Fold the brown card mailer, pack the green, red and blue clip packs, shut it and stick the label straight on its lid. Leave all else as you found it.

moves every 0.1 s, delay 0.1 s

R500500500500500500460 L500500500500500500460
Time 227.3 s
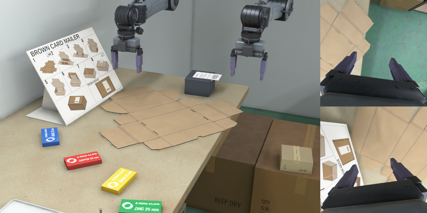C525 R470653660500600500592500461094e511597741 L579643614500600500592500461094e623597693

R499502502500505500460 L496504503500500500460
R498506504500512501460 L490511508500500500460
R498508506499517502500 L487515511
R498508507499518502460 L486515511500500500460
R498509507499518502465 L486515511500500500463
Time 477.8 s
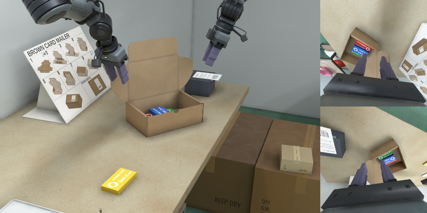C525 R547640647462592494514499401040e638539660 L465640599523592531419500559040e431556508

R492492512500485501500 L482493507501517500500
R488494516500485501500 L483494515501517499500
R485496520499485502500 L485495522501517499500
R484497521499486502500 L487496526501516499500
R490498514500491501500 L492498518501510499500
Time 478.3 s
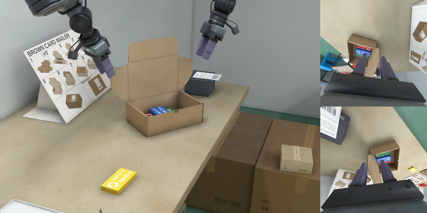C525 R541637656463591480545499411040e630536664 L455636606535591523446500584040e429555522

hold
R500501498
hold
hold
hold
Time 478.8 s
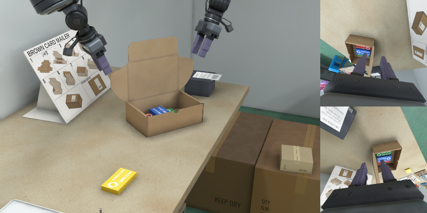C525 R539636658463591479550500413040e629536664 L454636609537590522450500587040e429555524

R497512498e492503501 L507512503
R494523497 L513523506500499500500
R494524496500499500500 L513524506
R494518496 L508518505
R495510498 L504510503
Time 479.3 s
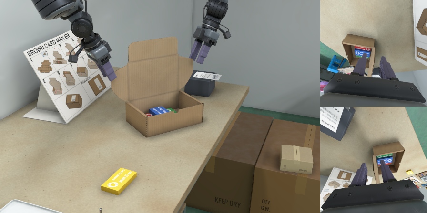C525 R537645657464591478551499414040e623540664 L458645612537590522450500586040e432560527

R498503500
hold
R500500500500500500460 L500500500500500500460
hold
hold
L500500500
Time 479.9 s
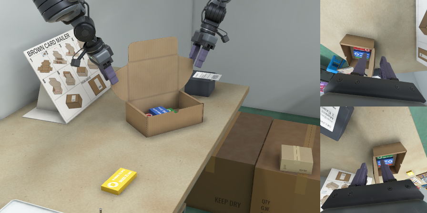C525 R536646657464591478551499414040e622541664 L459646612537590522450500586040e433560527

hold
hold
hold
hold
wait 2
Re502504498
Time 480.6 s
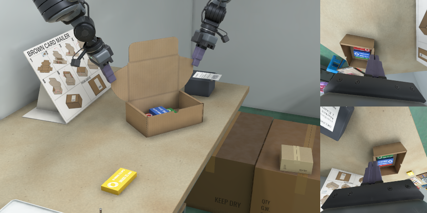C525 R536646657463591478551500414002e622541664 L459646612537590522450500586002e433560527

Re506514494
Re509518492
Re509521490
Re508521489
Re507520489
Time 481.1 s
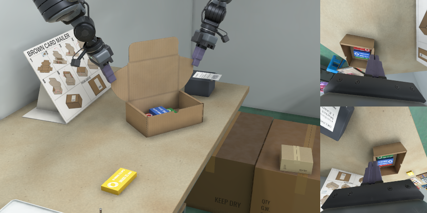C525 R536646657464591478551500414002e626550659 L459646612537590522450500586002e433560527

Re505521488
Re504521487
Re503521487
Re502521486
R500500500e501522485
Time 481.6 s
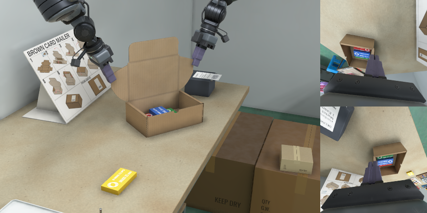C525 R536646657464591478551500414002e629562652 L459646612537590522450500586002e433560527

Re499521484
R500500500500501500500e498521484
Re496521483
Re494521482
Re491527476
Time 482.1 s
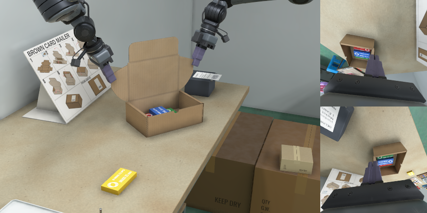C525 R536646656463591478550500413002e628570646 L459646612537590522450500586002e433560527

Re490523478
R500500501e489519481
R501500500500502500500e491517481 L501500500500498500500
R502500496500509500500e502514481 L503500496500491500500
R504500491500515500500e513510481 L506500492500485500500e498499479
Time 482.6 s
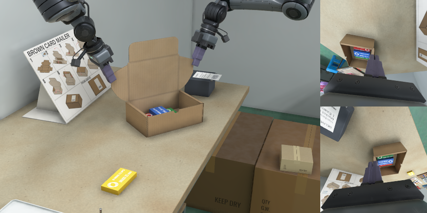C525 R536646656463591480547500412002e624583632 L459646612536590523447500585002e433560525

R505500489500518500500 L508501491500482500500
R503500490500519500500 L507500492500482500500
R502500490500518500500 L508500493500482500500
R502500489500518500500 L509500494500482500500
R501500489500518500500 L510500495500482500500
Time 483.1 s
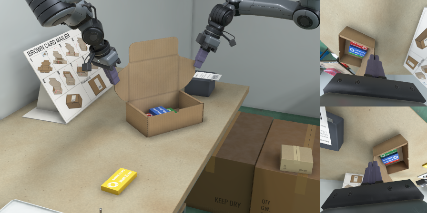C525 R538646651458591493515500401002e633588621 L463646607526590534421500562002e433561513

R500500489500518500500 L509500495500482500500
R499500489500519500500 L510500496500482500500
R498500489500519500500 L510501496500482500500
R498500489500518501500 L511501496501482500500
R497501488501518501500 L511501497501482501500
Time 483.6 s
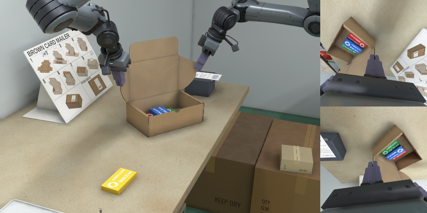C525 R538646645459591509479500402002e638591608 L468646604513590541405499530002e436563506

R497502488502518502500 L512502497502482501500
R497502488503517503500 L513502497503483501500
R497502487503517503500 L513503497504483501500
R497503487503517504500 L513504498505483501500
R496504488504516505500 L513504498506484502500e511510493
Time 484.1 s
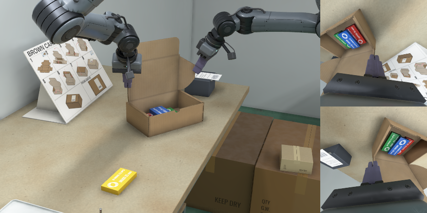C525 R536647638461588527447502415002e645590603 L475647602495588548400497495002e441569501

R496504488504516505500 L513505499506484502500e511511497
R496504489504516505500 L513505500506484501500
R496505489504515506500 L513506499507485501500
R496506489505515506500 L512507499508485501500
R496506489506515507500 L512507499509485501500
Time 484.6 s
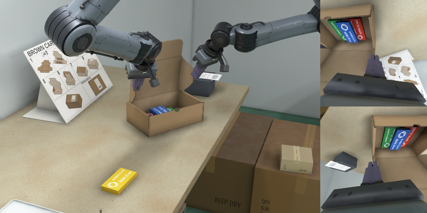C525 R534650632464582545423502436002e637590611 L481649602477581553407497464002e449577502

R497509489508514508500 L512510498511487503500
R499511490510511509500 L511513496513490505500
R502513491513506510500 L509515493514495507500
R504515493515502510500e499507472 L507517492515498508500
R504516494516501509500e501506464 L505518493515500509500
